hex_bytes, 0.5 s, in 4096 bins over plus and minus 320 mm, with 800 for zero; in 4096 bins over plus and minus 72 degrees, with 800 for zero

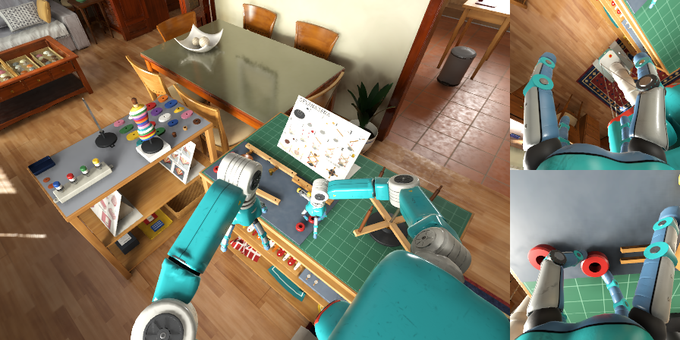R 236 1111 669, -1 100 1, 100 1 -6, 34, tips 0 -24 123, 96 0 109, 0 24 124, -96 0 109. L -38 640 361, 0 100 0, 68 0 73, 126, tips 0 73 123, 73 0 123, 0 -73 123, -73 0 123. Base. Camera 1133, -2 76 65, 100 2 0

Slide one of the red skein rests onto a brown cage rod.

801803763800800800DC080082A7EF7C28008318007CB7F083C800830800800800800800800000800800800800800800800800800800800800800800800
